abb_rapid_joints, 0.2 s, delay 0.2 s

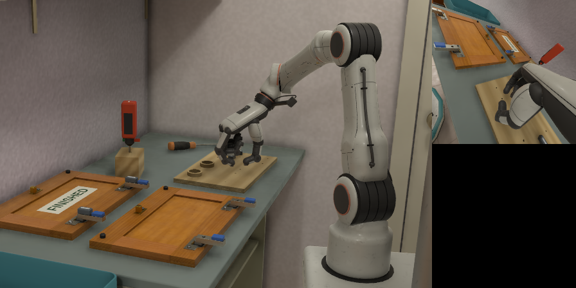R joints 65 9 106 16 85 -127, 377 -350 851, 0 7 -100, 92 39 2, 11, tips 25 44 155, 25 90 157, 9 61 105, -14 57 94, -30 55 85. Torso joints 317. Camera 274 1383 1391, 10 -96 -26, -99 -11 3
MoveAbsJ [65.0,9.3,106.3,16.2,85.0,-127.3], vmax, fine, tool0;
g_MoveTo 10.7;
Set_thumb [24.9,43.5,154.5];
Set_index [24.8,89.9,156.8];
Set_middle [9.1,61.3,105.4];
Set_ring [-14.1,57.1,93.7];
Set_little [-29.9,55.1,84.9];
Set_torso [317.1];

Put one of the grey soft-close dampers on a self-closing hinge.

MoveAbsJ [67.4,15.9,97.1,19.9,73.9,-110.8], vmax, fine, tool0;
g_MoveTo 11.3;
Set_thumb [24.8,43.3,154.9];
Set_index [24.8,89.6,156.7];
Set_middle [9.1,61.4,105.7];
Set_ring [-14.2,57.2,93.7];
Set_little [-30.1,55.9,84.0];
